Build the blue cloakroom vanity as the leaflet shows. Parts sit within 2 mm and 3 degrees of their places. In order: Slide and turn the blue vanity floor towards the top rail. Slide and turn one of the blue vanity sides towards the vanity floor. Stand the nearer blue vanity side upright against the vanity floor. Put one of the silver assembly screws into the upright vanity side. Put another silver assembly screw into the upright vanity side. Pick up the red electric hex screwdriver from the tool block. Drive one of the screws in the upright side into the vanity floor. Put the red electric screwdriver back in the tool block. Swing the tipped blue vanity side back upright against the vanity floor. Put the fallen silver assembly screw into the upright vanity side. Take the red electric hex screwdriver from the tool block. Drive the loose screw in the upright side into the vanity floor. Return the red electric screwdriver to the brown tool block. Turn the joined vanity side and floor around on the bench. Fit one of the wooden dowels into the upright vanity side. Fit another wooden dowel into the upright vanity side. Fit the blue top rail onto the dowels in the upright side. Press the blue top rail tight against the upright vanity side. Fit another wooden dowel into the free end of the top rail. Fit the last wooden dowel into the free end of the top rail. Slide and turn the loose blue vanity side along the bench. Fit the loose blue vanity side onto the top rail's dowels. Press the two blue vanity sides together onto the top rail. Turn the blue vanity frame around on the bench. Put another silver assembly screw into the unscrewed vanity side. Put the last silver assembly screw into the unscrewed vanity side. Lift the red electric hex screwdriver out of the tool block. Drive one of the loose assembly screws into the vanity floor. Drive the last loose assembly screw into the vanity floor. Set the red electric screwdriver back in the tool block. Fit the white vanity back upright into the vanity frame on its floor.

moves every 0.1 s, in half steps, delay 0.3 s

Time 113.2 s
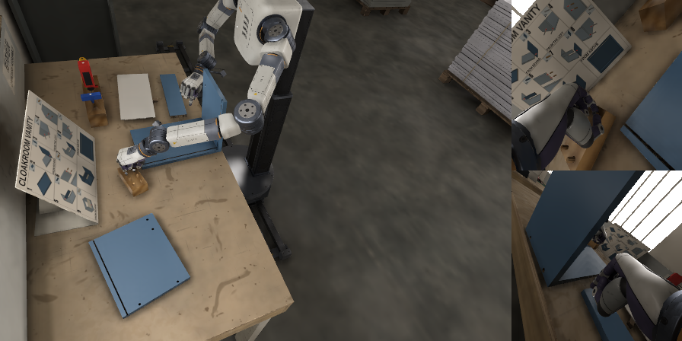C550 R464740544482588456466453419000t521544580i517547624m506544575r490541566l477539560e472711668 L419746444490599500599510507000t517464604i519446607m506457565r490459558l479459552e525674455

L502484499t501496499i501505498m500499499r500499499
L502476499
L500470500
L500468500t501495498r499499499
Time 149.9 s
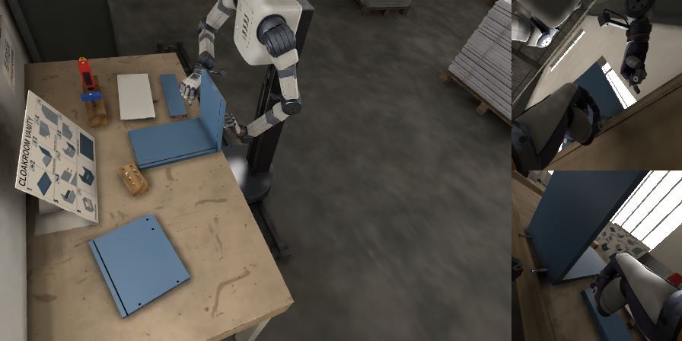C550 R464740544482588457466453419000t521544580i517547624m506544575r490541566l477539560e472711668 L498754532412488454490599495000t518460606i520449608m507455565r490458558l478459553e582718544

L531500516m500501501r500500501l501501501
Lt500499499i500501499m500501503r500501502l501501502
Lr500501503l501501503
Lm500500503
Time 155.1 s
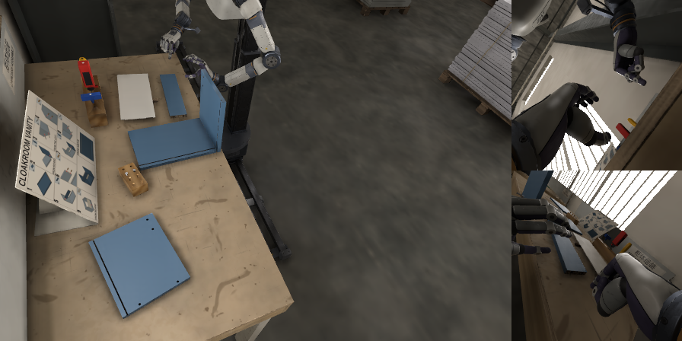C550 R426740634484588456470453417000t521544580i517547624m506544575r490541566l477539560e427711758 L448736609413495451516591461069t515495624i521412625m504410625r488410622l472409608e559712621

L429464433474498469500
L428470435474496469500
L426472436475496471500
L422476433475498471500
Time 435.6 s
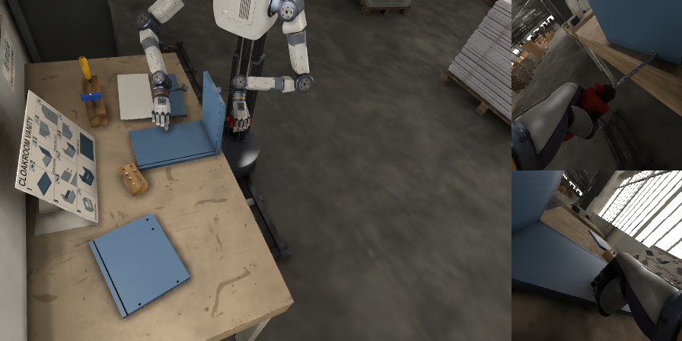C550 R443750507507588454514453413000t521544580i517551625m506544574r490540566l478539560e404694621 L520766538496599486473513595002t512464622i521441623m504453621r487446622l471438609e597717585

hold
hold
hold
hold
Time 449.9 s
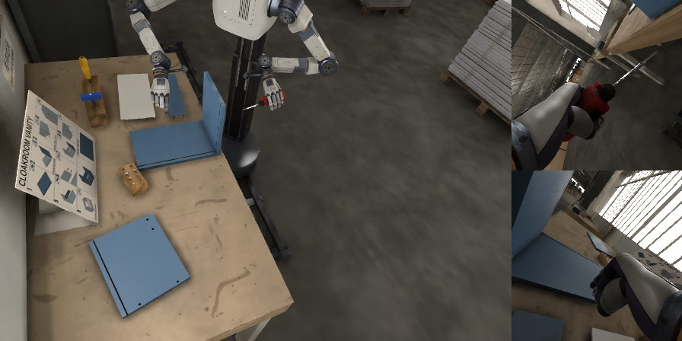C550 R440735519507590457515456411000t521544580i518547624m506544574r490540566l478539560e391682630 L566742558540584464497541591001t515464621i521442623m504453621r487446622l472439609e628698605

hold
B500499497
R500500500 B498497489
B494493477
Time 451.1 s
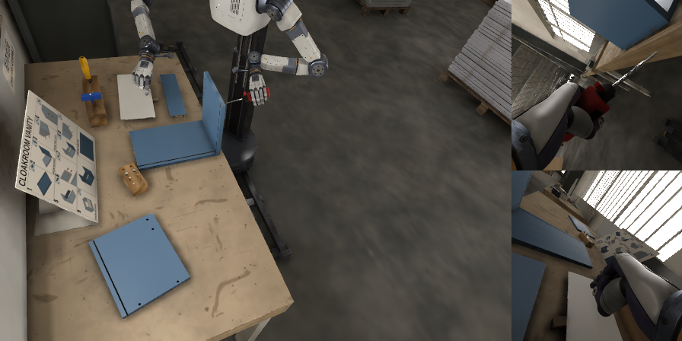C550 R407735555496590456493456410000t521544580i518547624m506544574r490540566l478539560e387682674 L538742562531584455519541589001t515464621i521442623m504453621r487446622l472439609e610699593

Lt500475490i499513495l499501500 B488471421
B491471424
B494473430
B496476437
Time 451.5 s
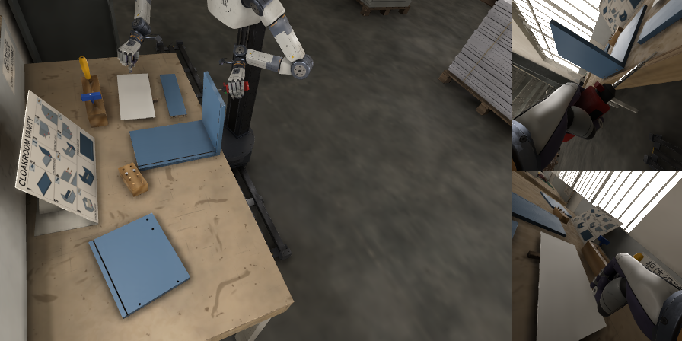C550 R381735596486590458472456415000t521544580i518547624m506544574r490540566l478539560e389682717 L510742572520584449539541582001t514464621i521442623m504453621r487446622l472439609e587699586

B497479446
Lt501475490i500511496l500502500 B498483455
B499487467
B500492479
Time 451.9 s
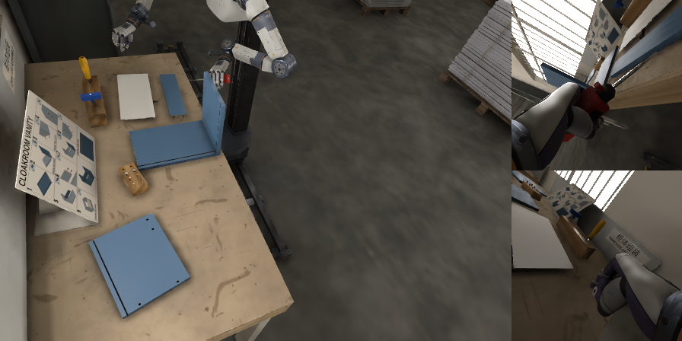C550 R365735632479590462456456421000t521544580i518547624m506544574r490540566l478539560e396682749 L487742584510584446554541573001t514464621i521443622m504453621r487446622l471439609e566699583

hold
Li499510497l501503499
hold
hold
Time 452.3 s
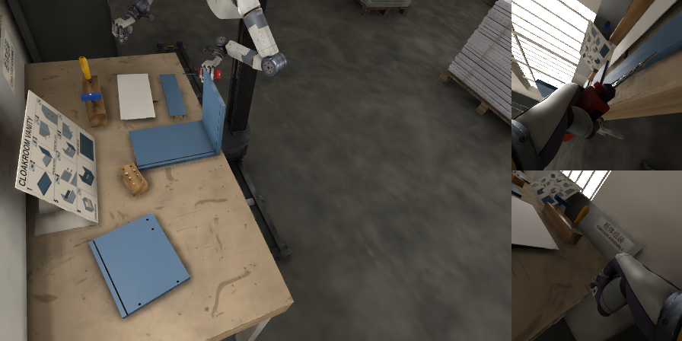C550 R361735645476590463451456425000t521544580i518547624m506544574r490540566l478539560e400682760 L480742589506584445559541569001t514464621i522443622m504453621r487446622l471439609e557699582

hold
hold
hold
hold
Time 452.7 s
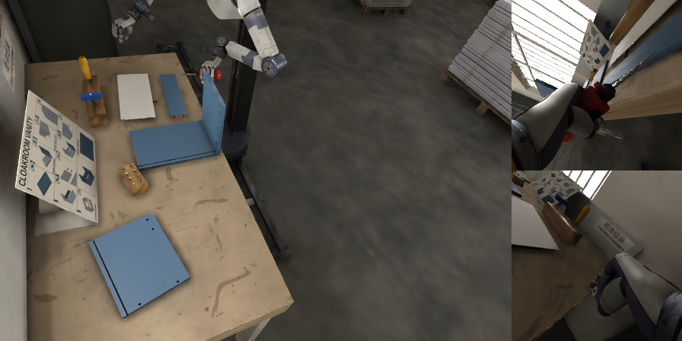C550 R361735644476590463451456424000t521544580i518547624m506544574r490540566l478539560e399682759 L480742589506584446559541570001t514464621i521443623m504453621r487446622l472440609e558699582

hold
L490494492498506504500e507494500
L478488481494512509500e513484494
L463480464491520515500e508472471
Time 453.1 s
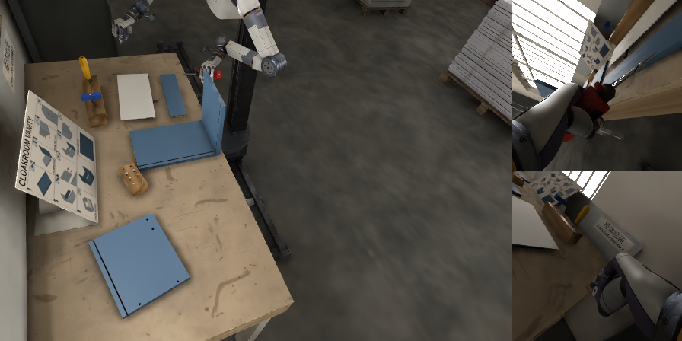C550 R361735644476590463451456424000t521544580i518547624m506544574r490540566l478539560e399682759 L480742589506584446559541570001t514464621i521443623m504453621r487446622l472440609e558699582

L454476453487526520500e495460447
L448474448486530523500
L447474446486530523500
L447476446486530523500
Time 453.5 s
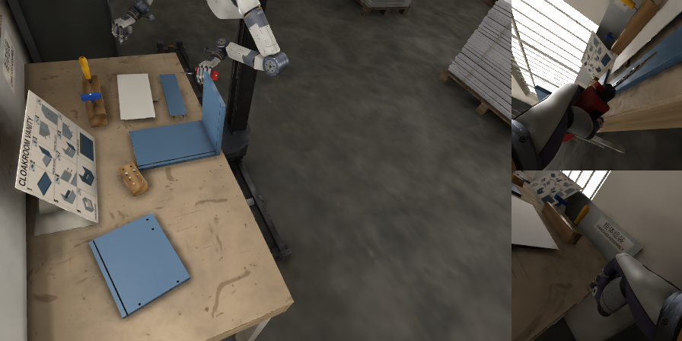C550 R361735644476590463451456425000t521544580i518547624m506544574r490540566l478539560e399682759 L473739582491580441563551559001t514464621i521443623m504453621r487446622l472440609e559694577

L448476448486528523500
L447474446486528523500
L447474446485530521500
L447474446485528521500
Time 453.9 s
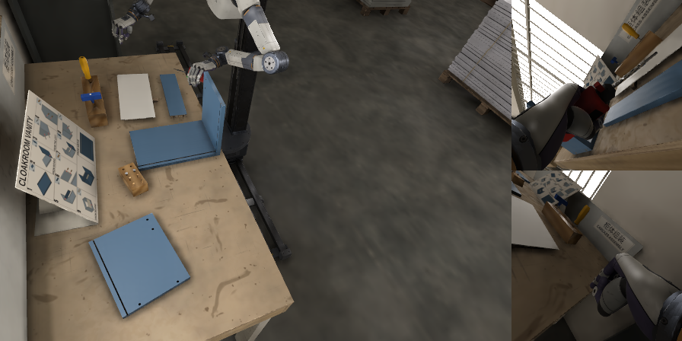C550 R361735644476590463451456425000t521544580i518547624m506544574r490540566l478539560e399682759 L461734571466570437563566540001t514464621i521443623m504453621r487446622l472440609e555684565

L446474449483528522500
L444474453481526522500
L444474457477524519500
L444474460477522519500
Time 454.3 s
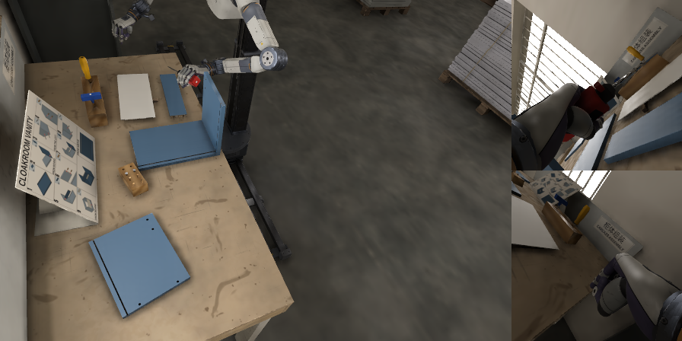C550 R361735644476590463451456424000t521544580i518547624m506544574r490540566l478539560e399682759 L449728561444557440558579520001t514464621i521443623m504453621r487446622l472440609e551676557

L440472462476520518500
L439470463471518518500e468522494
L439470468470516519500e465528496
L439472470470514519500e461530499
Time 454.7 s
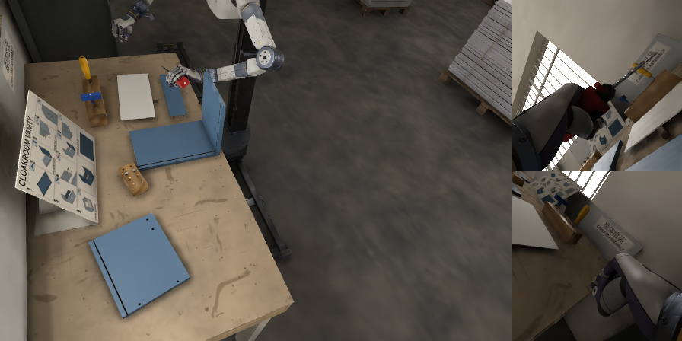C550 R361735644476590463451456424000t521544580i518547624m506544574r490540566l478539560e399682759 L436722552428538442548588498001t514464621i521443623m504453621r487446622l472440609e546678556

L438472473470512517500
L439472479468510513500
L441474485467508511500
L444474493466504510500
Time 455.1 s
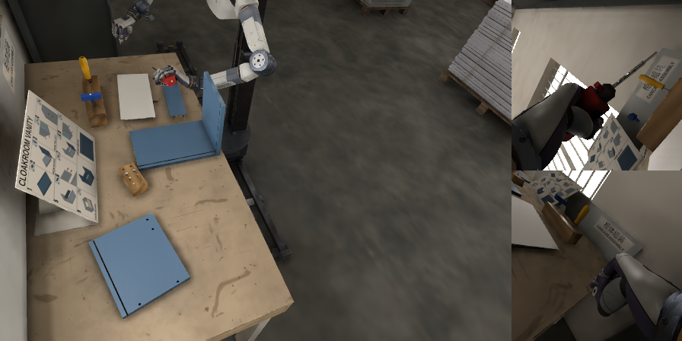C550 R361735644476590463451456424000t521544580i518547624m506544574r490540566l478539560e399682759 L423716546418515444534590474001t514464621i521443623m504453621r487446622l472440609e538684555

L445476499465500505500
L447476505464496504500
L448476512463492502500i499511496l500501500
L449478516464490499500
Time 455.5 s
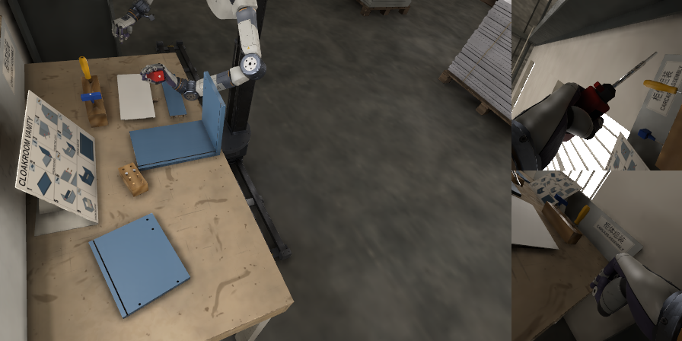C550 R361735644476590463451456424000t521544580i518547624m506544574r490540566l478539560e399682759 L411710544416496446527583452001t514464621i521443623m504453621r487446622l472440609e529690556

L449480520465488496500
L450482522465488494500
L451482524465488494500
L453484523466486491500
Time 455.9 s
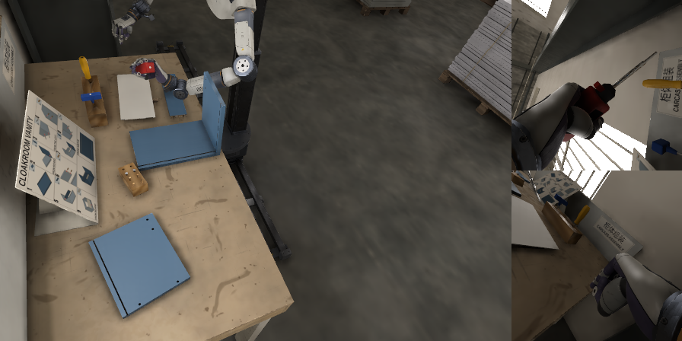C550 R361735644476590463451456424000t521544580i518547624m506544574r490540566l478539560e399682759 L401705547420481443530569434001t514464621i521443622m504453621r487446622l472440609e521694557

L454484524468484487500
L457486525469484484500
L458486527470482483500
L457488525472482482500
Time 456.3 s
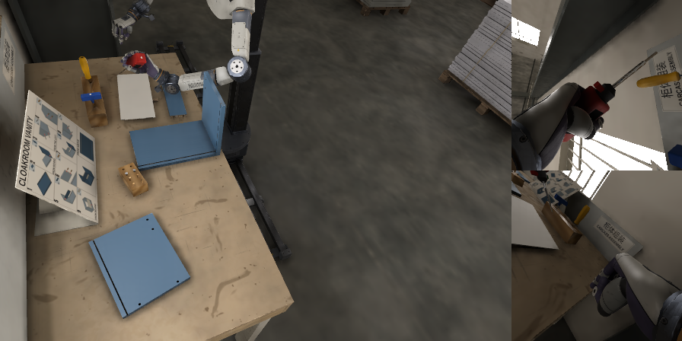C550 R361735644476590463451456424000t521544580i518547624m506544574r490540566l478539560e399682759 L391702552425471441541549423001t514464621i521443622m504453621r487446622l472440609e515697559

L455486522474482478500
L450486511477484475500
L447486503480486472500
L443484489483490470500
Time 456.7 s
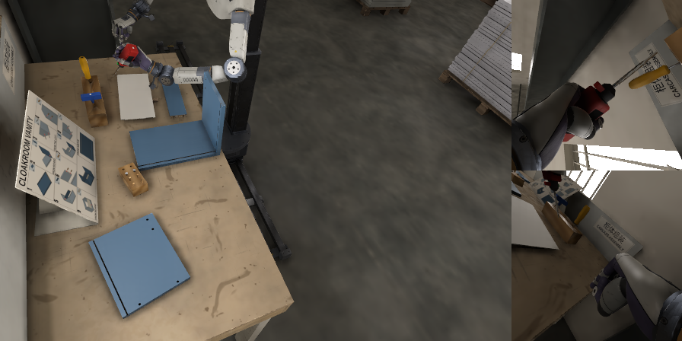C550 R361735644476590463451456424000t521544580i518547624m506544574r490540566l478539560e399682759 L383699557429467438556527421001t514464621i521443622m504453621r487446622l472440609e511700562

L438482478486492466500
L436480462492496465500
L437480453497500466500
L439478437503506467500
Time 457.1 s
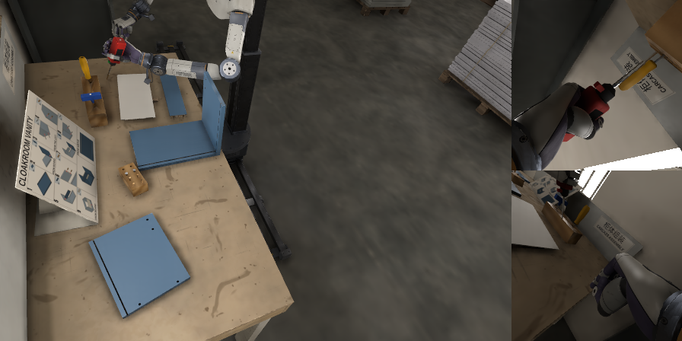C550 R361735644476590463451456424000t521544580i518547624m506544574r490540566l478539560e399682759 L371697555428473436565504424001t514464621i521443622m504453621r487446622l472440609e504705567

L437478424508510469500
L440478410513512468500e432416437
L447484413515514471500
L461498435513512480500
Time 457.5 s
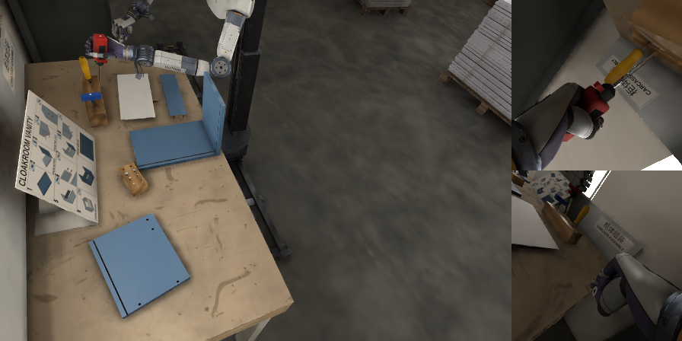C550 R361735644476590463451456425000t521544580i518547624m506544574r490540566l478539560e399682759 L358693544422490439562490422001t514464621i521443622m504453621r487446622l472440609e491701566

L476514463507508489500
L490524485
L498520494502500499500
L500514500
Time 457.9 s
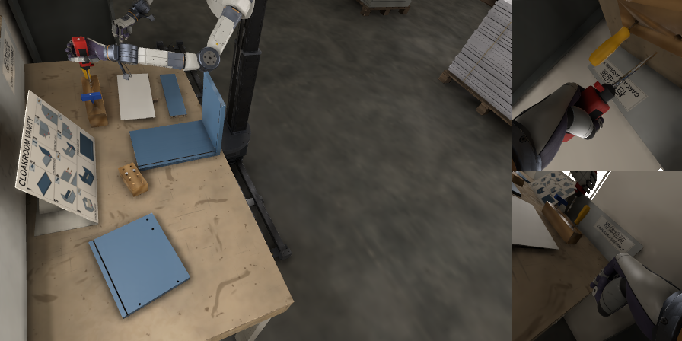C550 R361735644476590463451456424000t521544580i518547624m506544574r490540566l478539560e399682759 L349694531417506445554487417001t514464621i521443622m504453621r487446622l472440609e479691562

hold
L502498499501500497500
hold
hold
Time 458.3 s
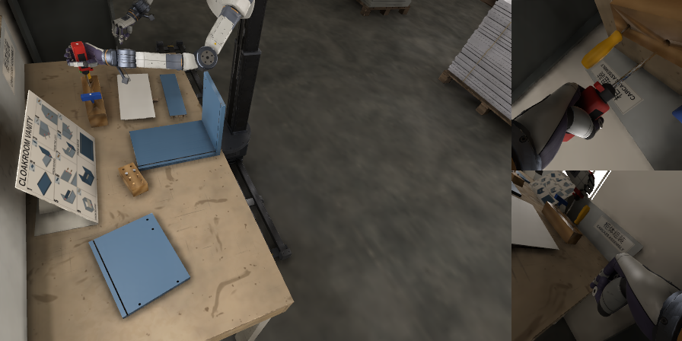C550 R361735644476590463451456424000t521544580i518547624m506544574r490540566l478539560e399682759 L348697530417507445554488417001t514464621i521443622m504453621r487446622l472440609e477692564

hold
hold
hold
L503496501
L504494502
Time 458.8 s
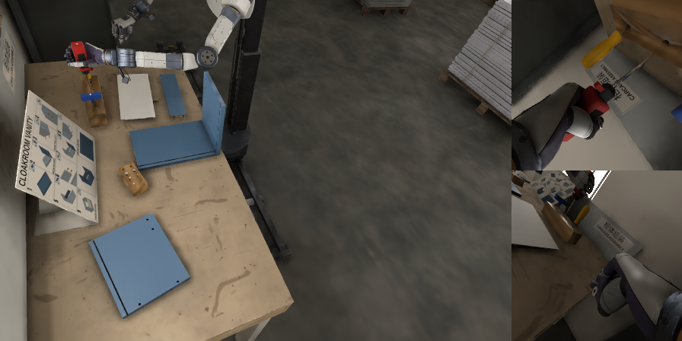C550 R361735644476590463451456424000t521544580i518547624m506544574r490540566l478539560e399682759 L348697530417507445554487417001t514464621i521443622m504453621r487446622l472440609e478692563

L504496502
hold
hold
hold
L498502501
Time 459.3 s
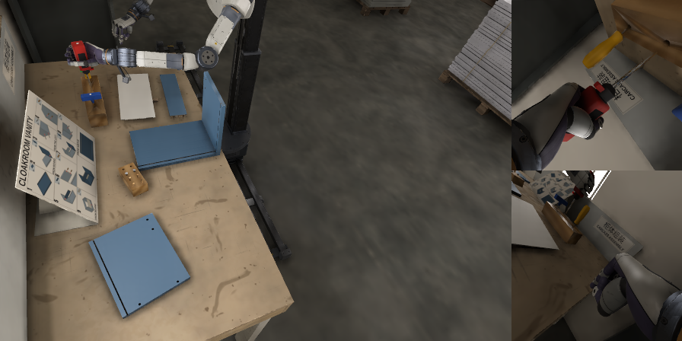C550 R361735644476590463451456424000t521544580i518547624m506544574r490540566l478539560e399682759 L349697530417507445554487417001t514464621i521443622m504453621r487446622l472440609e478692563

L498508501
L497514502t500475490i500510497l501502500
L498520504
L498520504
L498516501
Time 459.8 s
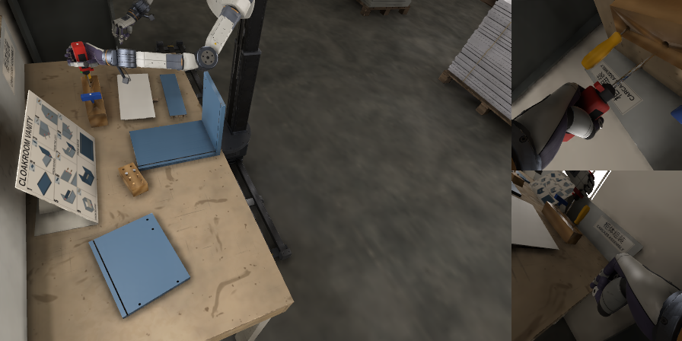C550 R361735644476590463451456424000t521544580i518547624m506544574r490540566l478539560e399682759 L349698530417507445554487417001t514464621i521443622m504453621r487446622l472439609e478692564

L498514501
L500514500499500498500
L501512502
L502506499
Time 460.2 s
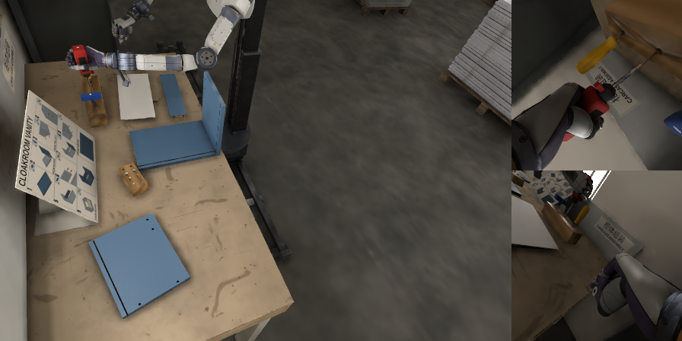C550 R361735644476590463451456424000t521544580i518547624m506544574r490540566l478539560e399682759 L348702531417507445554487417001t514464621i522443623m504453621r487446622l472439609e477694565

hold
hold
hold
L501516502
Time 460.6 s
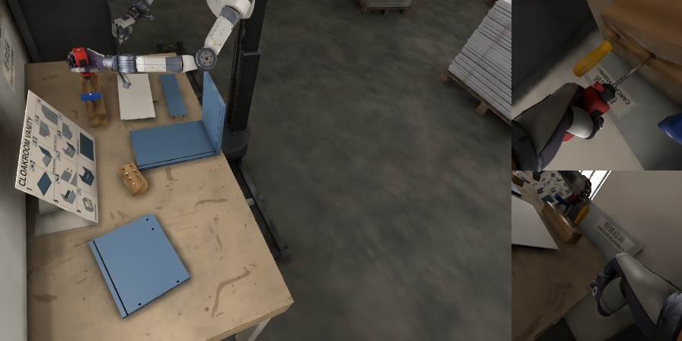C550 R361735644476590463451456424000t521544580i518547624m506544574r490540566l478539560e399682759 L348704531417507445554487417001t514464621i522442623m504453621r487446622l472439609e476694566

L501532502
L501546502
L498542501
L500544500
L500540500
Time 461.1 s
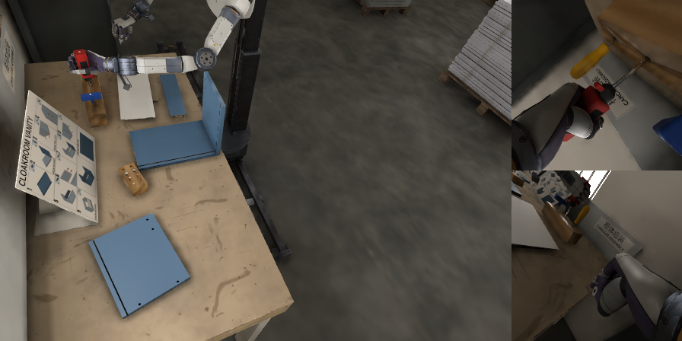C550 R361735644476590463451456424000t521544580i518547624m506544574r490540566l478539560e399682759 L348708531417507445554487417001t514464621i522442623m504453621r487446622l472439609e475696569

L501526502
hold
L500498500
hold
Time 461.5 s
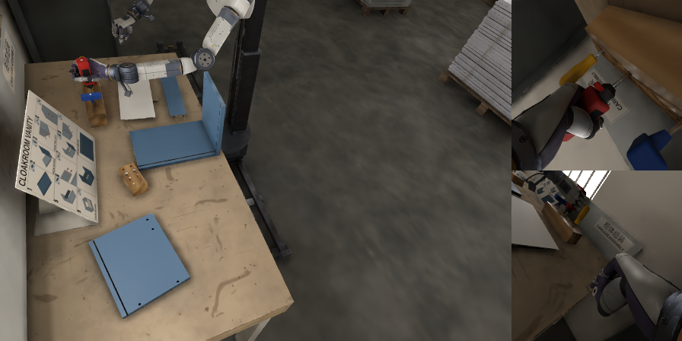C550 R361735644476590463451456424000t521544580i518547624m506544574r490540566l478539560e399682759 L348717531417507445553486417001t514464621i522442623m504453621r487446622l472439609e473699572

hold
L500500500
L500502500
L500502500
hold
L500500500
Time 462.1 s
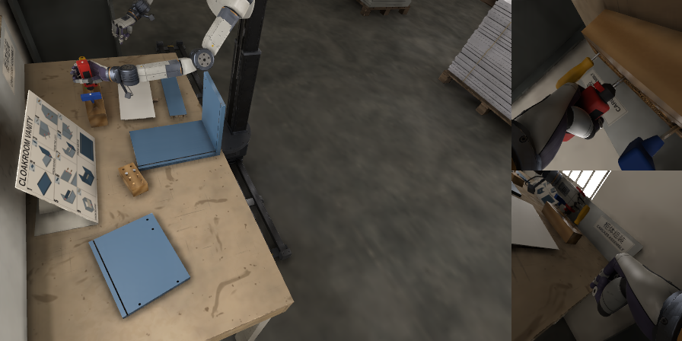C550 R361735644476590463451456424000t521544580i518547624m506544574r490540566l478539560e399682759 L348718531417507445554486417001t514464621i522443623m504453621r487446622l472439609e473699573

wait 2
L500500500500500500500t499487496i499505499l500502500
Lt499500500i500501500l500500501
Lt500502500i500498500m500498500r500498500l500498500
Lt500503500i501496500m500495501r500495500l500497499
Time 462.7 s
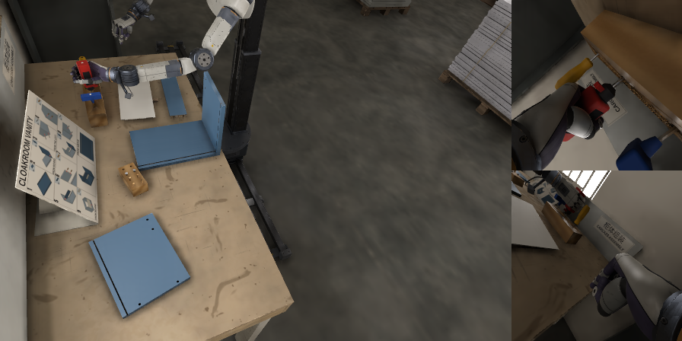C550 R361735644476590463451456424000t521544580i518547624m506544574r490540566l478539560e399682759 L348718531417507445554486417001t514464622i522442623m504453621r487446622l472439609e473699573

Lt500509500i500488501m499482502r500484500l501491499
Lt500526501i500471501m499471503r500472500l502479500
Lt500527501i499471501m500469503r500476500l500474499
Lt500516501i499485501m500478502r500485500l500483499
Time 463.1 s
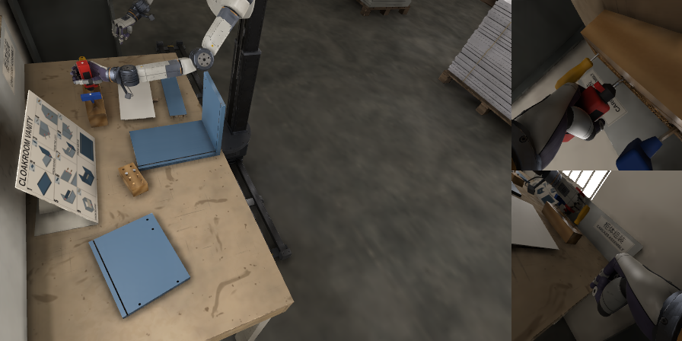C550 R361735644476590463451456425000t521544580i518547624m506544574r490540566l478539560e399682759 L348718531417507445554487417014t514470622i522436623m504446622r487439622l472435609e473699573

Li499499501r500492500
Lm500496500
Lt501499500
hold
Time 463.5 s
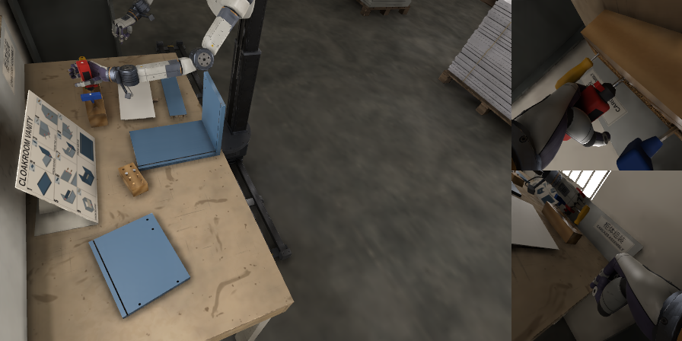C550 R361735644476590463451456425000t521544580i518547624m506544574r490540566l478539560e399682759 L348718531417507445554486417066t514494624i521411625m504414625r487414622l472410609e473698573

hold
R488504519500510500500 L513500509m500499500
R477506538500522500500 L529500520i500499500
R473508550500528500500 L549498533
R477506546498526501500 L563496543499500503500
R484504531498518501500 L563492550502502503500
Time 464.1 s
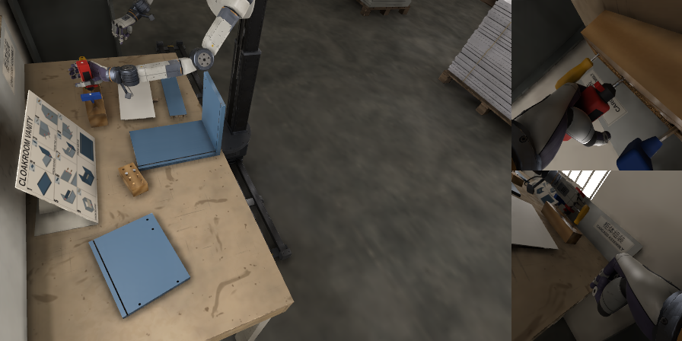C550 R360736647475590464448456427000t521544580i518547624m506544574r490540566l478539560e401683761 L349718532417508445554486417065t515494624i521413626m504413625r487412622l472410609e477700572

L551484551504504507500t500494500i500503499m500505500r500504500l500506500
L530472552509506511500e547520511
L515462554514510515500t500494500i500504500m500505500r500504500l500506500e525524524
L498448560518514522500t500499500i500501500m501500500r500505500e501526532
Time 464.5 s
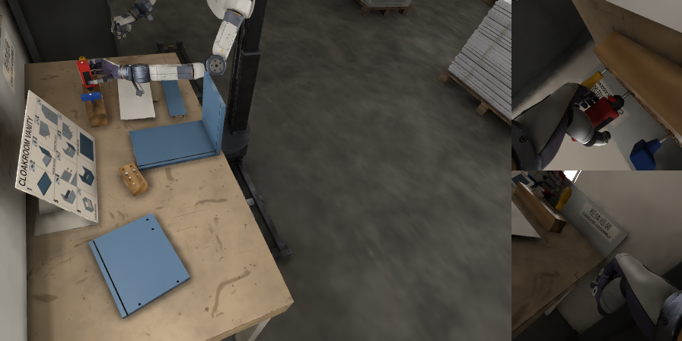C550 R355737655469590468438455436000t521544580i518547624m506544574r490540566l478539560e405686765 L361717540416507446553488416066t515493624i521413626m504413625r487412622l473411609e493704569

L488436560521516525500t500491500i500506500m500502500e488524536
L482432561523516525500t500498500i500504500m500503500e475524539
L482430561525518524500t500490499i500506500m500504499
L484430565526518522500t500503500i500501500m500502500
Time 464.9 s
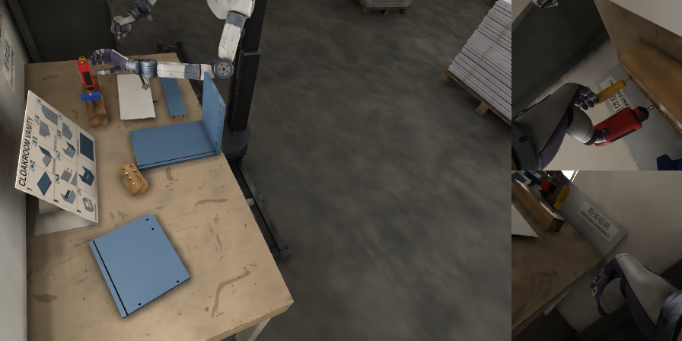C550 R355737655469590468438455436000t521544580i518547624m506544574r490540566l478539560e405686765 L364708552412502453547503412055t515487624i521417625m504417625r487418622l473418609e495709574

L490426566526518519500
R500500500 L496426569529520515500
L502426570529520512500
L507426574531520508500
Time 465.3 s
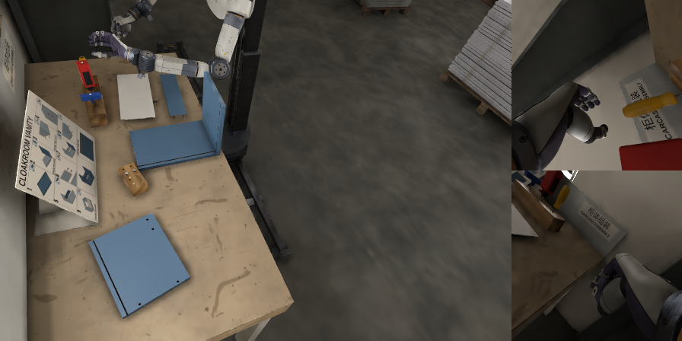C550 R355737654469590468438455436000t521544580i518547624m506544574r490540566l478539560e405686765 L360693565407495463534526410046t515482624i521422625m504421625r487420622l473418609e491712580

L512424575532520506500
L520426577532518499500
L528428577532516494500
L530436578529514489500
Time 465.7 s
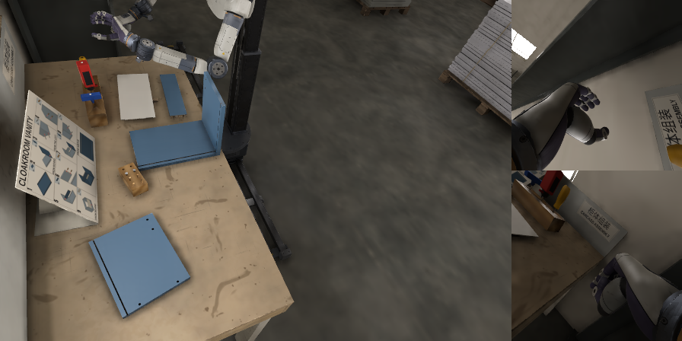C550 R355737654469590468438455436000t521544580i518547624m506544574r490540566l478539560e405686764 L361679580403495475520547414050t515486624i521421625m504421625r487420622l473418609e490712580

L532442577525512484500
L532452570522508479500e505354366
L532468558520504475500e495350392
L530480554516500473500e483370428
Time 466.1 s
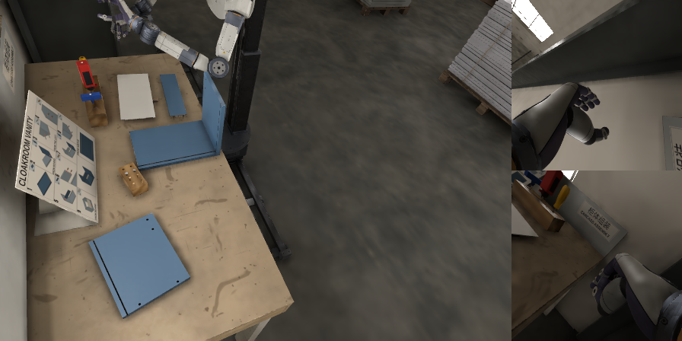C550 R355737654469590468438455436000t521544580i518547624m506544574r490540566l478539560e405686764 L366665596401505485514563424050t515486624i521421625m504421625r487420622l473418609e493700564

L529484560514498470500
L525488562512498464500
L522494562509496461500
L519500556506494461500
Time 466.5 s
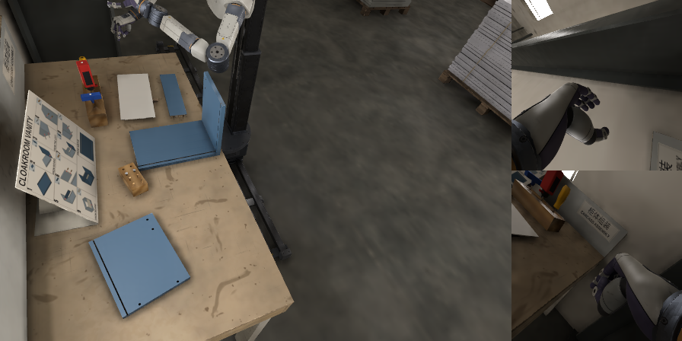C550 R355737654469590468438455436000t521544580i518547624m506544574r490540566l478539560e405686764 L373659608403523489524569432050t515486624i521421625m504421625r487420622l473418609e490672547

L515506554503494460500
L513508554501492461500
L511510550499490461500
L507512545497490462500
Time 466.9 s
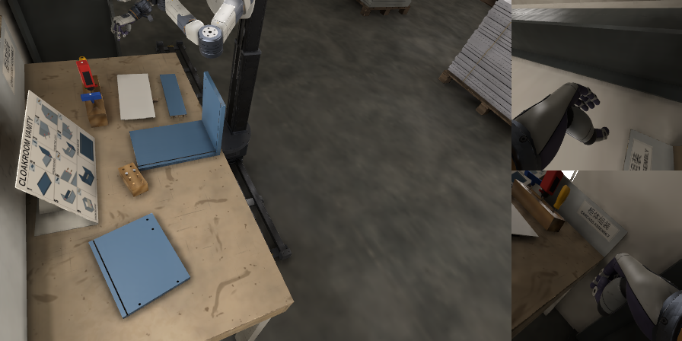C550 R355737654469590468438455436000t521544580i518547624m506544574r490540566l478539560e405686764 L378659620413548487544564437050t515486624i521421625m504421625r487420622l473418609e480656545

L504512540494488464500e434442530
L503514538492488465500
L504514536491486463500
L503518534492488465500
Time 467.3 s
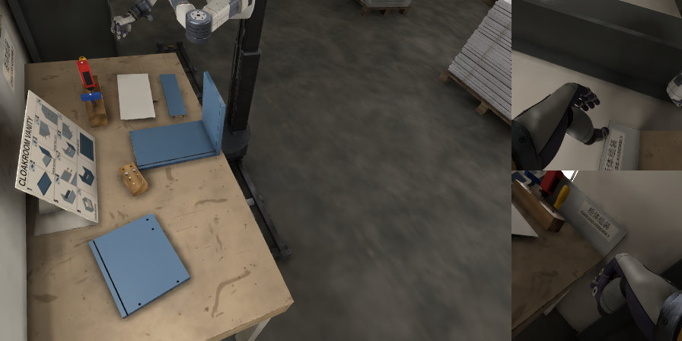C550 R355737654469590468438455436000t521544580i518547624m506544574r490540566l478539560e405686764 L380662629430568481563549440050t515486624i521421625m504421625r487420622l473418609e466645551

L501512528492490472500
L500508519495492482500
L501504509498496489500
hold
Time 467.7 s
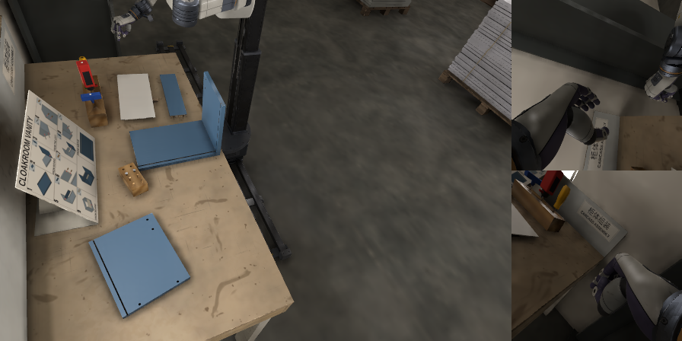C550 R355737654469590468438455436000t521544580i518547624m506544574r490540566l478539560e405686764 L382666636450581471578528443050t515486624i521421625m504421625r487420622l473418609e454637559

hold
hold
hold
B500502502
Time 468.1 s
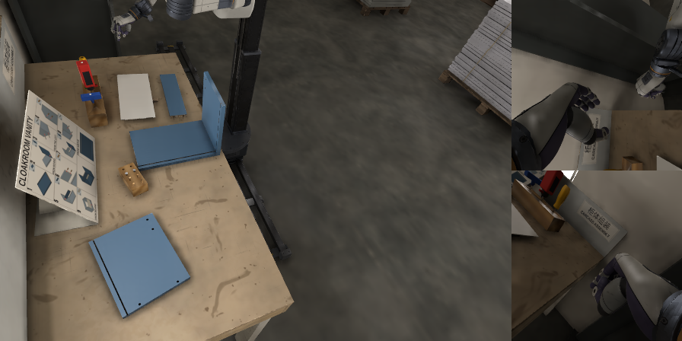C550 R355737654469590468438455436000t521544580i518547624m506544574r490540566l478539560e405686764 L382667638456584468581521445050t515486624i521421625m504421625r487420622l473418609e452636561

B500508507
B500516513
B500525520
L505500490501500502500 B500532526
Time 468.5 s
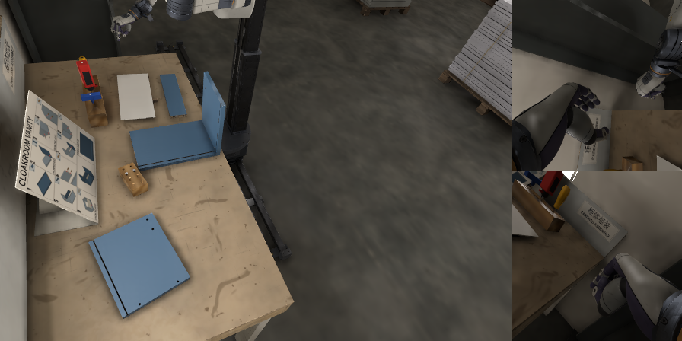C550 R355737654469589468438455436000t521544580i518547624m506544574r490540566l478539560e405686763 L382667637456584468581521445050t515486624i521421625m504421625r487420622l473418609e453636560

B500539531
B502546536
B504553541
B505558545
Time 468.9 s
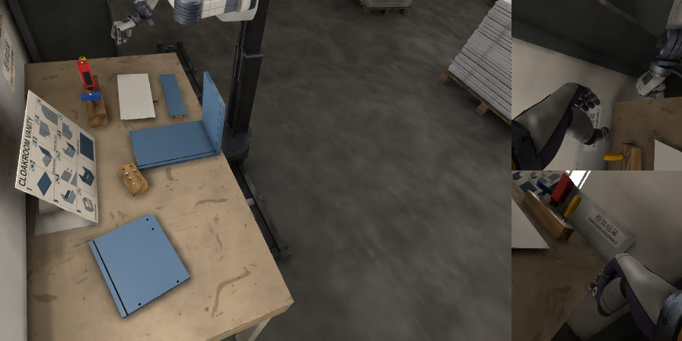C550 R362737634471590466442455432000t521544580i518547624m506544574r490540566l478539560e405686744 L390667619458584465584522450050t515486624i521421625m504421625r487420622l473418609e467636545

L501500494 B507562549
B510566553
B513569555
B517570556
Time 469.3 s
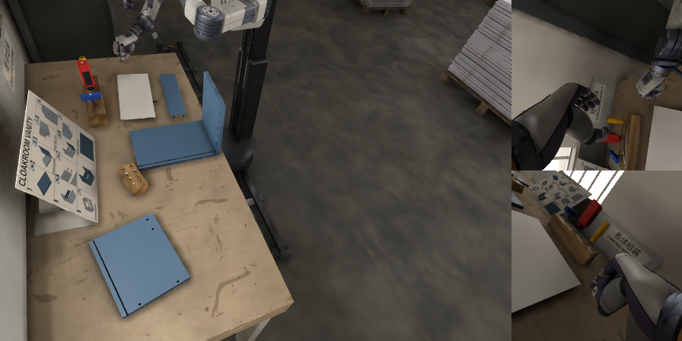C550 R376737596476590463451455425000t521544580i518547624m506544574r490540566l478539560e405686708 L406667584462584460589522461050t515486624i521421625m504421625r487420622l473418609e493636518

B520571556
B522570557
B525568556
B527565555
